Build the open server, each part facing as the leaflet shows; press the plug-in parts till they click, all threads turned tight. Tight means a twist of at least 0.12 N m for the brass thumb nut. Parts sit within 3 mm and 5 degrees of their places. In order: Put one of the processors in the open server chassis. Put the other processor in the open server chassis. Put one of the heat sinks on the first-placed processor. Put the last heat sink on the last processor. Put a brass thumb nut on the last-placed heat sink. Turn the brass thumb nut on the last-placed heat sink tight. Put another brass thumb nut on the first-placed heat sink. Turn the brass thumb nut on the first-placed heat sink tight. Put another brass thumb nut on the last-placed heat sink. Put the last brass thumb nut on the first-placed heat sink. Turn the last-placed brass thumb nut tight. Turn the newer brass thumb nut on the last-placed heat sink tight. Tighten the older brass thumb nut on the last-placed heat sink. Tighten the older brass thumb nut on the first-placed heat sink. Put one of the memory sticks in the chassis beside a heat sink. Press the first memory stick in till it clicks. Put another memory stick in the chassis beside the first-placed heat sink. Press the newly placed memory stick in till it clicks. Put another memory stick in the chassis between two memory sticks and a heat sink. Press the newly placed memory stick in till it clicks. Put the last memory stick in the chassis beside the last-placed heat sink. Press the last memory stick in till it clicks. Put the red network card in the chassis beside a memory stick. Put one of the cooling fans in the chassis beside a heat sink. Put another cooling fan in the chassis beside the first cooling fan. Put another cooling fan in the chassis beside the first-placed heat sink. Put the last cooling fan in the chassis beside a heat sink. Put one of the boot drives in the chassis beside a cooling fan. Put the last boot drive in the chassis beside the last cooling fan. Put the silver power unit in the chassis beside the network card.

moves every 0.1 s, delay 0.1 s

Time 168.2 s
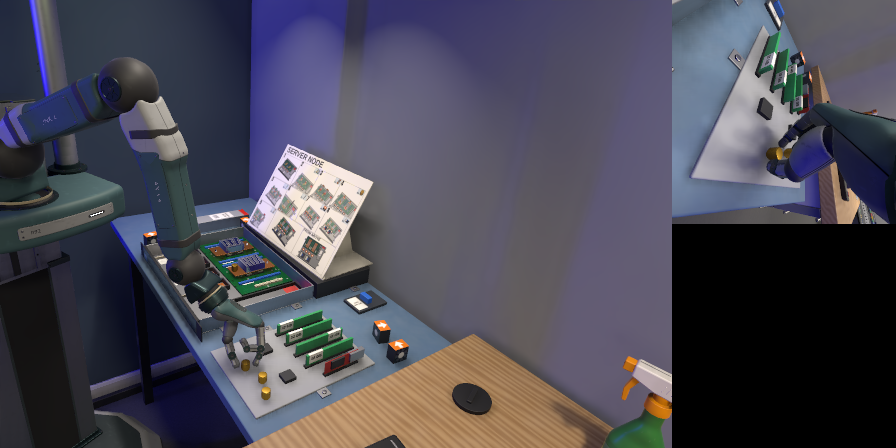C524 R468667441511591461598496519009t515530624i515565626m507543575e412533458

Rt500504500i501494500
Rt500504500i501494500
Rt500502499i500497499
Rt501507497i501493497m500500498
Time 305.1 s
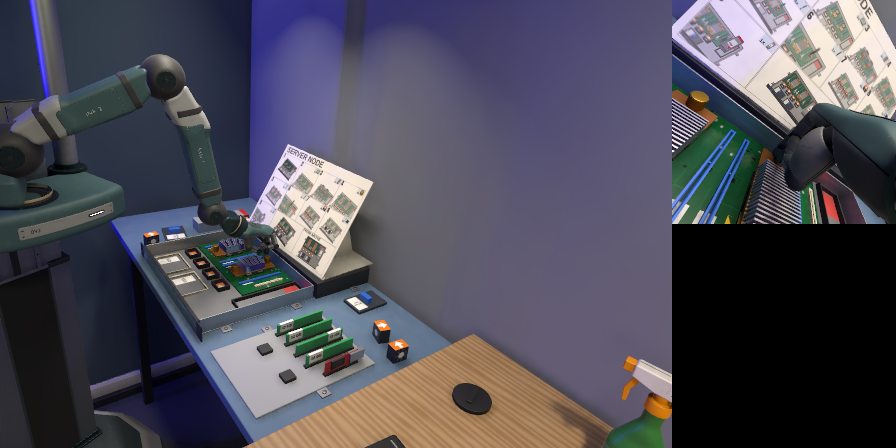C524 R463664553523596513584474547000t521544580i518545624m506544575e406536516

R506501492
R507501492i499504501
R507501492
R508501493i498506502
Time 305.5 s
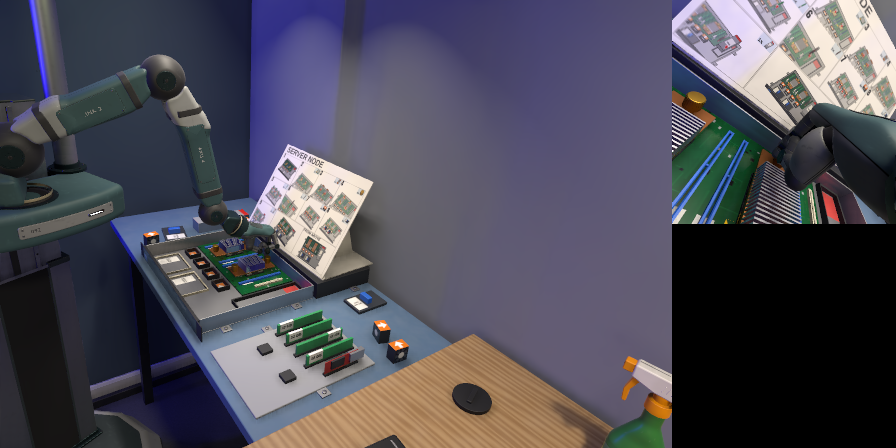C524 R464664554523596513585474546000t521544580i518544623m506544575e407537516

R509501493
R509501493
R509501493i497509503
R509500494i497511504
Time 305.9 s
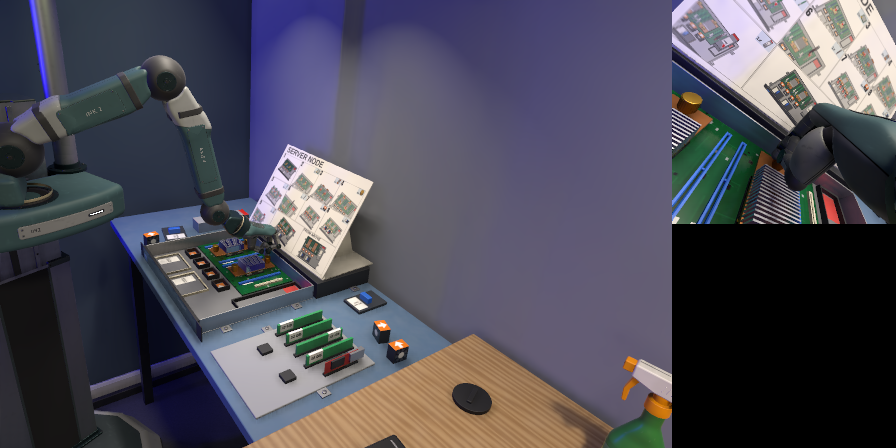C524 R465664554523596513585474546000t521544580i519540622m506544575e407537516

R509500494i496513504
R509500494i496515505
R509500495i496514504
R502499503i499504501
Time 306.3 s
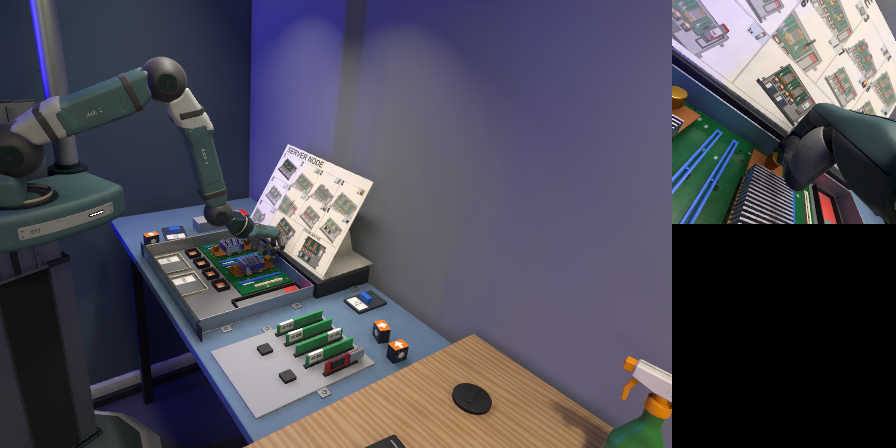C524 R469664551523597513585474545000t521544580i517550625m506544575e408538515

R496496508499498500500i500499500
R494491507i500499500
R494488504500499500500i500499500
R491491503500499500500
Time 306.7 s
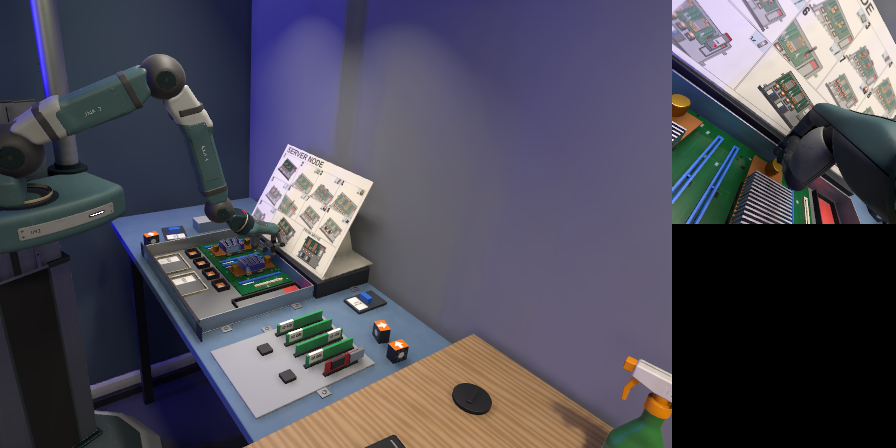C524 R466660555523597513584474548000t521544580i517549625m506544575e406535516

R488496504500498500500i500499500
R488505501
R491512497
R498511492500501500500
